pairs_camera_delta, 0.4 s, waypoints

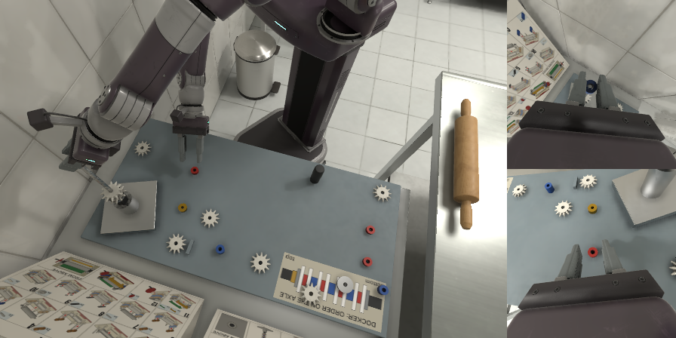R -184 -34 868, -6 95 30, -100 -7 2, 39. L -362 -20 580, -74 35 57, -10 -90 42, 23. Base. Camera 849, 1 -42 -91

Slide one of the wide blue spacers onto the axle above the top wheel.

L: position x=+0 y=+32 z=+67 rotation rx=-0.1 ry=-0.1 rz=+0.0 grip=-4 | base forward=+0 left=+0 turn_left=+0.0
